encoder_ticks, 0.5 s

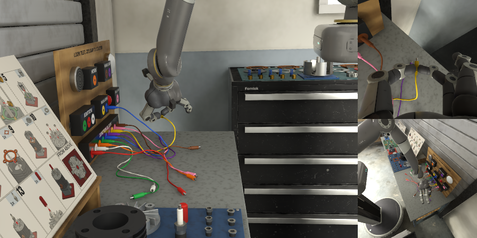R joints -19 61 -19 103 114 -33 41, 641 -155 92, 25 -65 -72, -71 -62 32, 2, tips 0 -15 159, 30 94 176, 0 10 161, -30 95 176. Torso joints 901. Base. Camera 275 1131 411, 22 -94 -24, -97 -22 -3
1836,2746,1834,3219,3344,1677,2514,2,0,-15,159,30,94,176,0,10,161,-30,95,176,901,0,0,2048

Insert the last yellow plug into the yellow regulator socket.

1773,2665,1820,3335,2872,1741,2740,0,0,9,140,30,95,176,0,-26,131,-30,95,176,901,0,0,2048
